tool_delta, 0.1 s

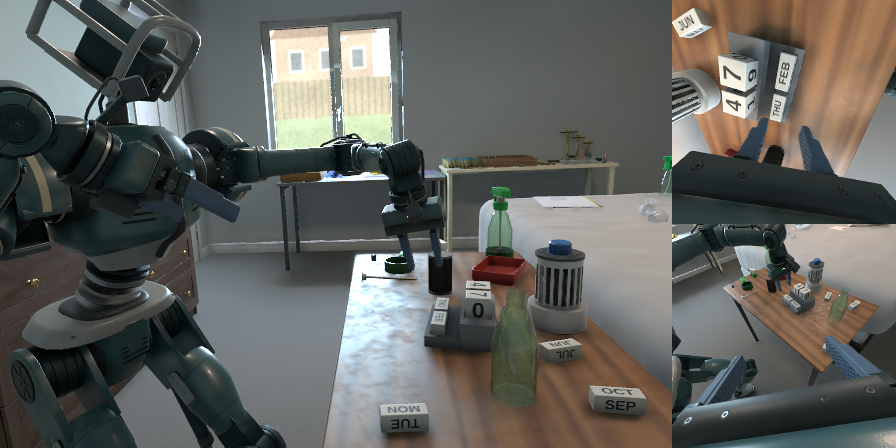R -172 93 559, 58 55 60, 75 -9 -65, 110. L 161 266 879, 23 97 13, -94 18 30, 43. Base. Camera 401, -1 20 98, 100 5 0

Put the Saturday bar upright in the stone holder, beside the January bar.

done
